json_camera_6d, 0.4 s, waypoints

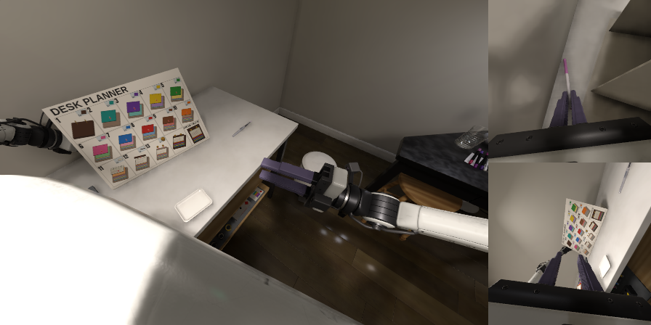R 55 18 426, -91 -32 25, 0 62 78, 40. L -588 -69 719, 21 5 98, 93 28 -22, 8. Base. Head 24 52. Camera 1345, 0 -62 -78
{"right": {"position": [0.055, 0.018, 0.426], "rotation": [0.411, -0.715, 0.566, 0.000, 0.620, 0.784], "gripper": 0.040}, "left": {"position": [-0.588, -0.069, 0.719], "rotation": [0.289, -0.957, -0.011, 0.933, 0.284, -0.219], "gripper": 0.008}, "base": [0.000, 0.000, 0.000], "head": [0.420, 0.900]}

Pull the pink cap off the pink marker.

{"right": {"position": [0.055, 0.018, 0.426], "rotation": [0.411, -0.715, 0.566, 0.000, 0.620, 0.784], "gripper": 0.040}, "left": {"position": [-0.619, -0.040, 0.675], "rotation": [0.289, -0.957, -0.011, 0.933, 0.284, -0.220], "gripper": 0.000}, "base": [0.000, 0.000, 0.000], "head": [0.420, 0.899]}
